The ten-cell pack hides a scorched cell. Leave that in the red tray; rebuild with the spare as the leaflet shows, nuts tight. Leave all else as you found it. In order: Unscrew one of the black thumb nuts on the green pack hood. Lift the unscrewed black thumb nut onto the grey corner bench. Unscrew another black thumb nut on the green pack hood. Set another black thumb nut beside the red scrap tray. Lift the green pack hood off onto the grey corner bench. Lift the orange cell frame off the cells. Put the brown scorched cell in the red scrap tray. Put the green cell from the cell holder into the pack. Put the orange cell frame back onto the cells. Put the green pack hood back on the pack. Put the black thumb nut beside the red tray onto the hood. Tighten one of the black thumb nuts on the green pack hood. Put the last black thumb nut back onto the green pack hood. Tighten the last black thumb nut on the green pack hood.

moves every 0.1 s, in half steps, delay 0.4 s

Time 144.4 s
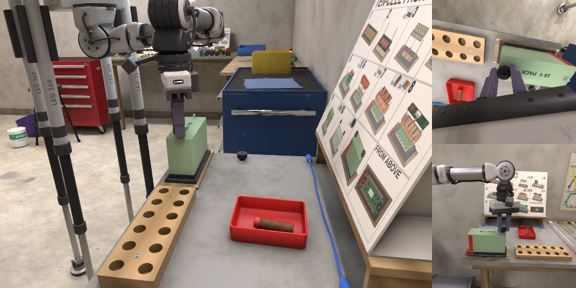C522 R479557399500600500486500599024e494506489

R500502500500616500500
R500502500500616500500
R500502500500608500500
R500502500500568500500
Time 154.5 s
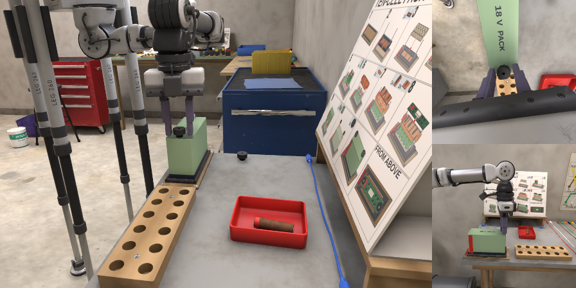C522 R480557399500600500600500499033e494509488

R500500500500388500500
R500500500500388500500
R500500500498388499500
R499500502497388500500
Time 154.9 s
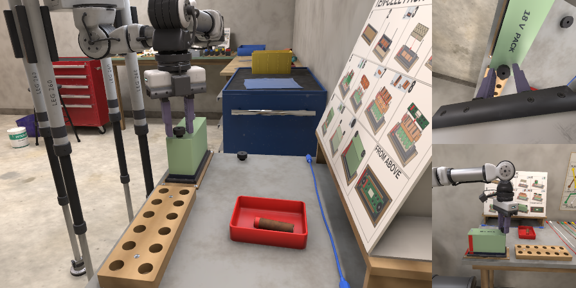C522 R480557399500600500591500542033e494508488

R499500502499390502500
R500500500500390500500e500498500
R501500498500388500500
R500500500500388500500
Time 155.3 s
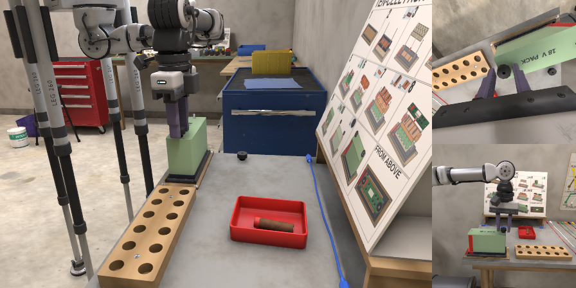C522 R480557399501600500519500598033e494507488

R500500500500388500500
R500500500500388500500
R500500500499388502500
R500500500497390500500
